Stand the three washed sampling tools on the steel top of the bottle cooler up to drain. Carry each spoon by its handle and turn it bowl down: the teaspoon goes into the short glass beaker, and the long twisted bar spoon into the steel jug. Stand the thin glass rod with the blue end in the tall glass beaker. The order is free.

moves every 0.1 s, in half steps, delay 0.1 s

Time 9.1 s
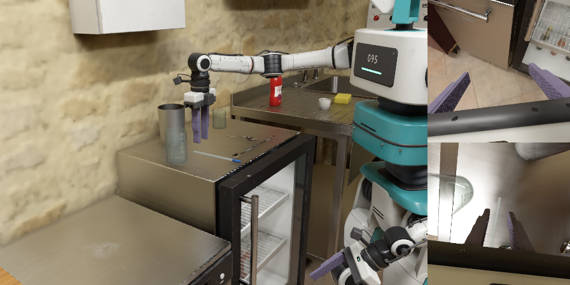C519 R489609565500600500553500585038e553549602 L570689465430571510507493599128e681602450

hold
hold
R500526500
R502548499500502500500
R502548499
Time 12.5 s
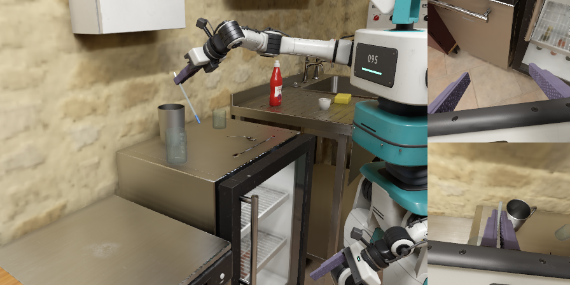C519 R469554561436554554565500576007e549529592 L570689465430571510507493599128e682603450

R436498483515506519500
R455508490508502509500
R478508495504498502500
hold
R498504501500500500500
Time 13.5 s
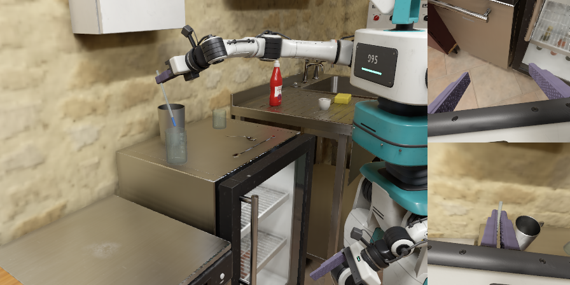C519 R456554558433541562568500573007e546530576 L570689465430571510507493599128e682603450

R508568494
R509582492
R510584490
R510580490
R509566492
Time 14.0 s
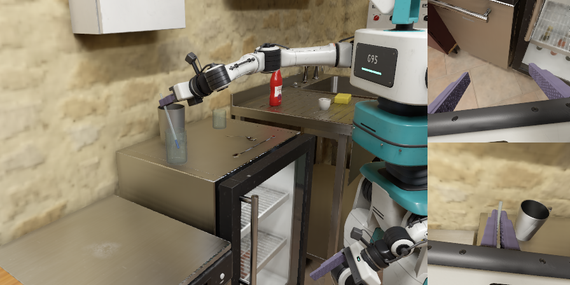C519 R459574556433540562568500573007e546540576 L570689465430571510507493599128e682603450

R506550495
R503532497
R502516499500500500532
R502508499
hold
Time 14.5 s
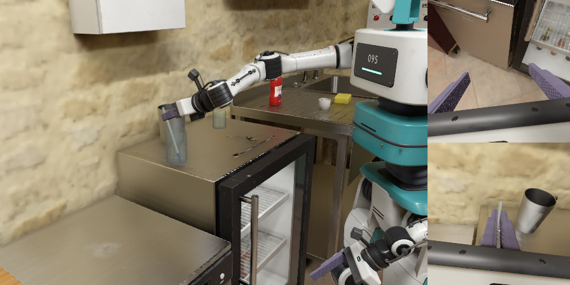C519 R460583555433540563568500573007e547546575 L570689465430571510507493599128e682602450

hold
hold
hold
hold
hold
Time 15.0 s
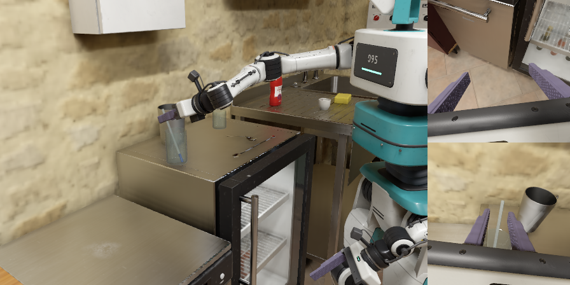C519 R460584555433540562568500573039e547546574 L570689465430571510507493599128e682603450

hold
R518488500496498495500e499484521
R541478503491498489500e500474541
R563488526482496481500
R579508554473494470500
R585520578469492463500
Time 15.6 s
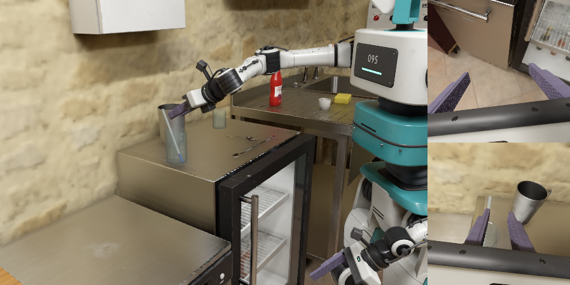C519 R471582558436554555566500575039e547543584 L570689465430571511507492599128e682602450

R584530586470492460500
R583538587468492459500
R578540588468494459500
R577542590471494459500
R577544590471492459500
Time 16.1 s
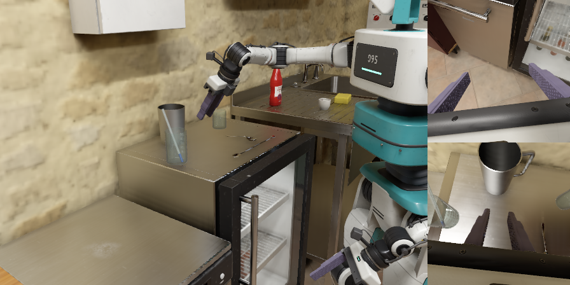C519 R493591582459586530560500580039e562543619 L570689465430571511507492599128e682603450

R575548591471492459500
R571548589473492460500
R562546578478494464500
R552542566483494470500
R538536546488496479500
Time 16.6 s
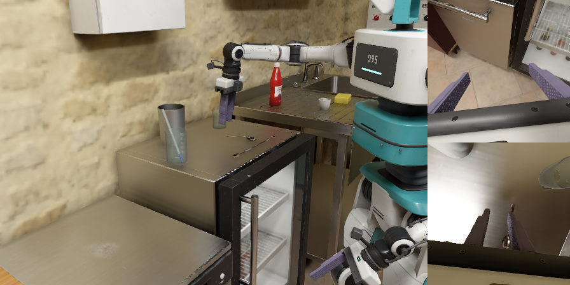C519 R512604605492600505553500585039e582543638 L570689465430571510507493599128e682603450

R521530529493498488500
R509518514498500494500
hold
hold
R500500500500500500500
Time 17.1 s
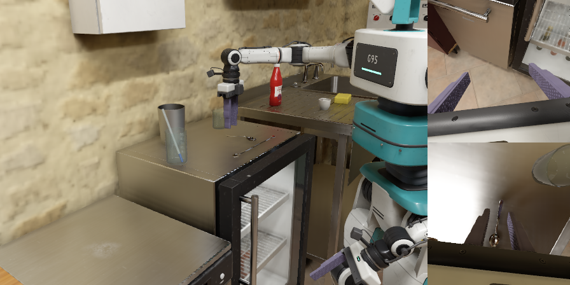C519 R517609611500600500552500585039e586544640 L570689465430571510507493599128e682603450

hold
R500504500
R501524502500502500500
R503544503500504500500e500502500
R500546503500504500500
R498534501
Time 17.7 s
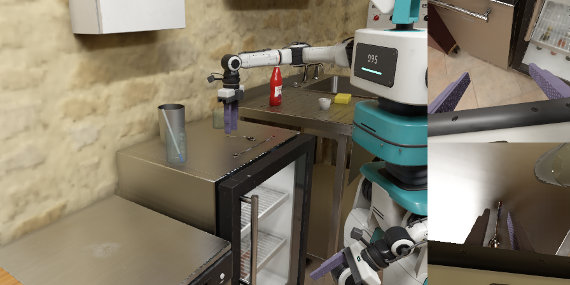C519 R517616611500600500554500584039e586544640 L570689465430571510507493599128e682602450

R500524500
R501514502
R500506500
hold
hold
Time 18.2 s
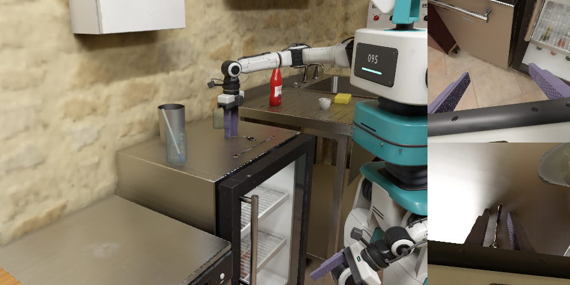C519 R517620611500600500554500584039e586546640 L570689465430571510507493599128e681602450

R500502500500500500461
hold
hold
hold
hold
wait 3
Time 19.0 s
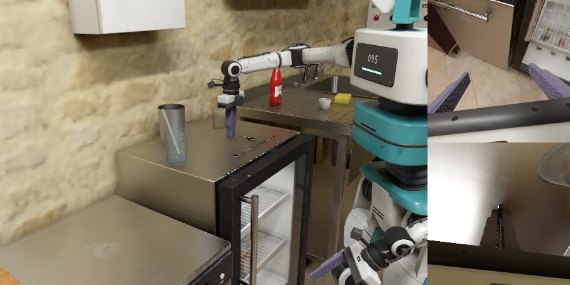C519 R517620611500600500554500584008e586546640 L570689465430571510507493599128e681602450

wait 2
R498480504501508502500
R495458512504514505500
R486434530507518512500
R477420548515522519500
R470414564523522525500
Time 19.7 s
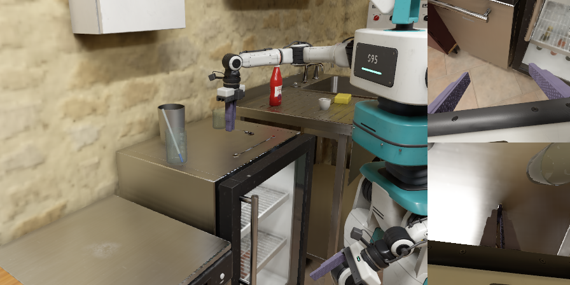C519 R515612615495600503562500579008e588543641 L570689465430571510507493599128e681602450

R466418575530520530500
R464420582534516534500
R463424585536514535500
R464432579539512535500
R466438572542510535500
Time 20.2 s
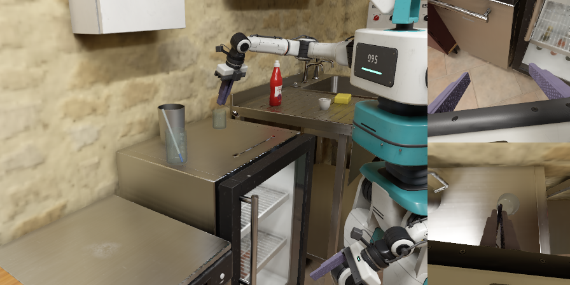C519 R506589635470589533575500567008e594539644 L570689465430571510507493599128e682602450

R470446564542508535500
R476454556541506534500
R483464542540504529500
R487472529534502526500
R491482515527502520500
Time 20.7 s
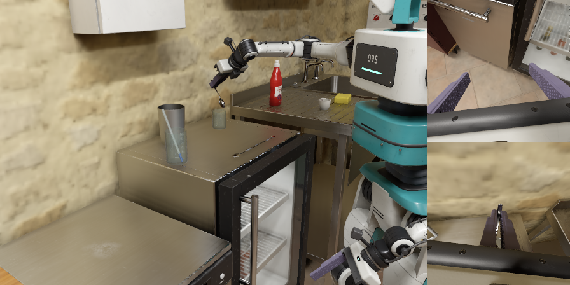C519 R499575652450557565579500561008e598539646 L570689465430571510507493599128e682602450

R495488507517502514500
R498496501508500506500
hold
hold
hold
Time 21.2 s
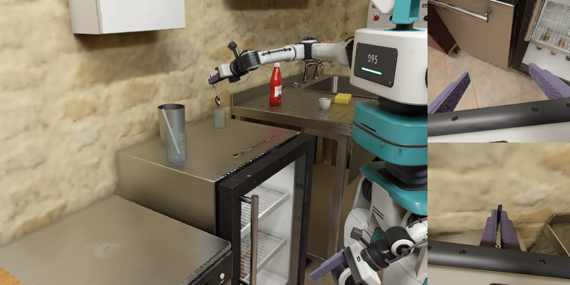C519 R497572654445541573580500561008e598540646 L570689465430571510507493599128e681602450

R502524499
R506550495
R506568492
R507576489
R507568489
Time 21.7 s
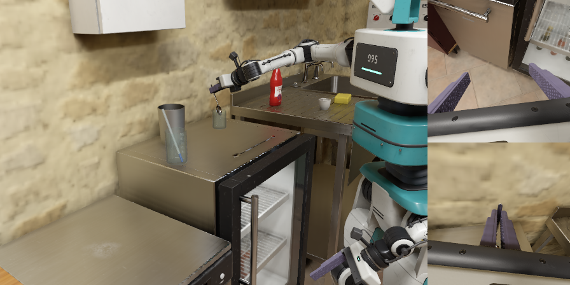C519 R499586653445541573580500560008e597543645 L570689465430571510507493599128e681602450

R506552492
R505534496e492502496
R502518499500500500530
hold
R500502500
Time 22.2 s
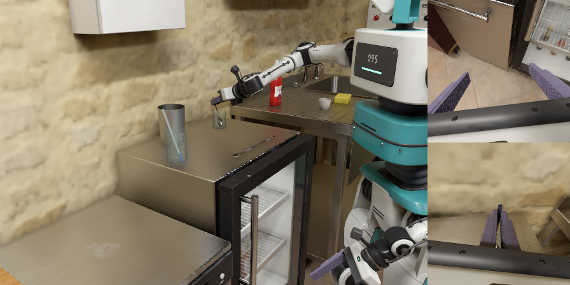C519 R500595651445541573580500560008e595544644 L570689465430571510507493599128e681602450

hold
hold
hold
hold
hold
R508496491492502494500
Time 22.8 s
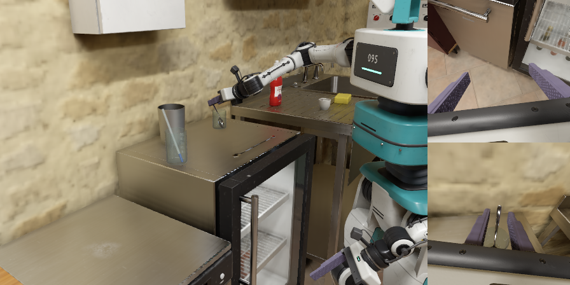C519 R500595651445541573580500561038e595544644 L570689465430571510507493599128e681602450

R516490479480502485500
R529488466469506479500
R541490453463510474500
R551494440457516470500
R561500432456522472500
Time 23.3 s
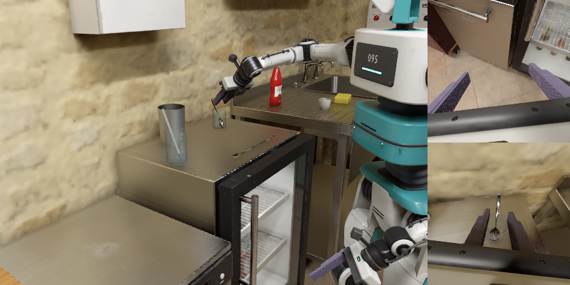C519 R507592642458567562583501555038e596541645 L570689465430571510507493599128e681602450

R565506425456528474500
R569512423458534478500
R569518420459540482500
R569522420460542486500
R566524422464546491500
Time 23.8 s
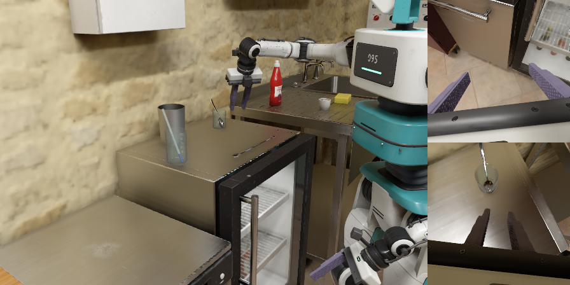C519 R525595621489593536596501528038e592541643 L570689465430571510507493599128e681602450

R564526427466550494500
R558532429469552497500
R552532434472552500500
R547532443476554502500
R539532453481556502500
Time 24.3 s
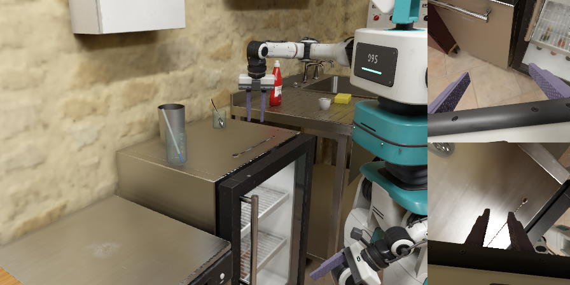C519 R541602602501600509598501481038e596541645 L570689465430571510507492599128e681602450

R528530464487552503500
R518526475491544502500
R510518487496532501500
R505512496498522501500
R502506499500512500500
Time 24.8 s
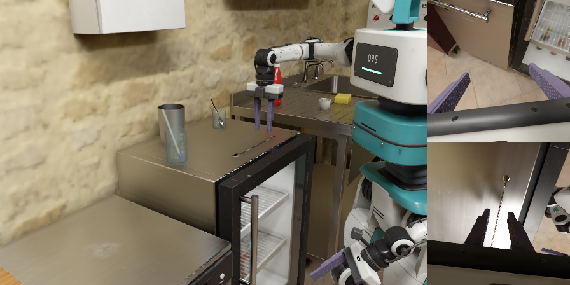C519 R547609594500600500582500443038e600540646 L570689465430571510507493599128e681602450

hold
hold
hold
R500524500
R500548500
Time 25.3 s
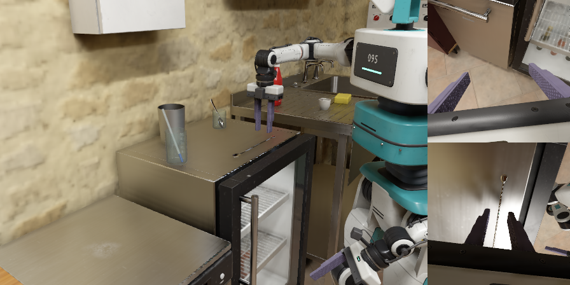C519 R547611594500600501580500440038e600541646 L570689465430571510507493599128e681602450

R500548500
R500534500
R500522500
R500514500
R500508500
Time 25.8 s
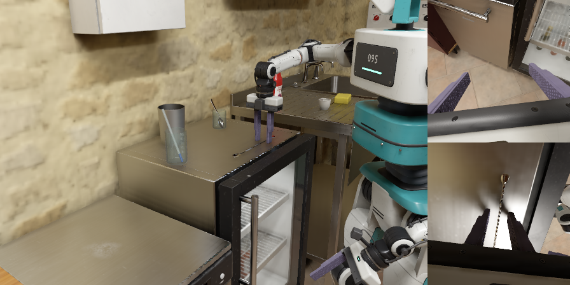C519 R547620594500600501580500440038e600542646 L570689465430571510507493599128e681602450

hold
R500502500500500500462
hold
hold
hold
hold
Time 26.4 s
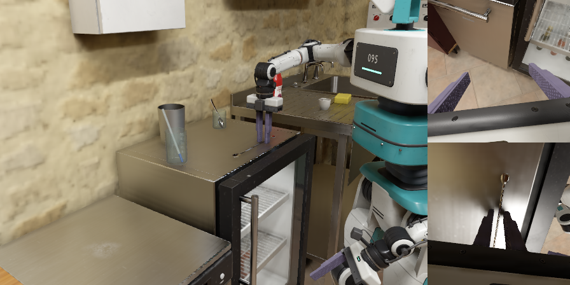C519 R547620594500600500580500440011e600542646 L570689465430571510507493599128e681602450

hold
hold
hold
R500500500498488501500
R497494500498476501500
R494486502498464501500
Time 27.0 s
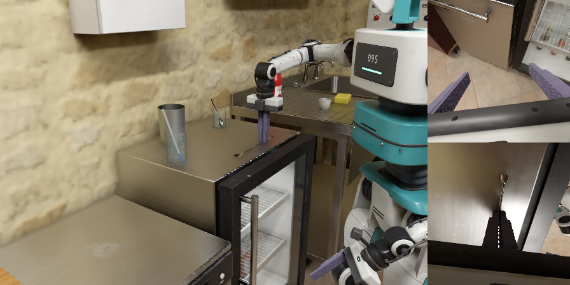C519 R547620594500600500584500445003e600542646 L570689465430571510507493599128e681602450

R491478502500454500500
R485470504502448499500
R477464506504444499500e481496495
R468456508507444499500e476496493
R459446513510444502500e470498489
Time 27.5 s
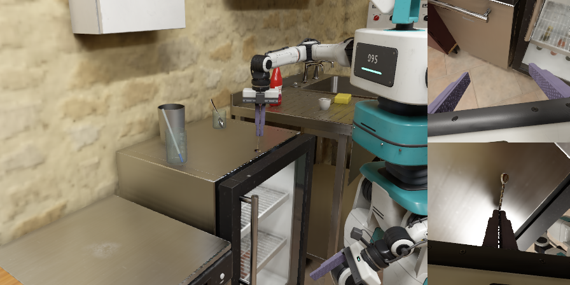C519 R542612595500600501599500490003e598542646 L570689465430571510507493599128e681602450

R452440517514446504500
R444432517518448506500
R433424519519448510500
R425418523521450516500
R421414524521456522500
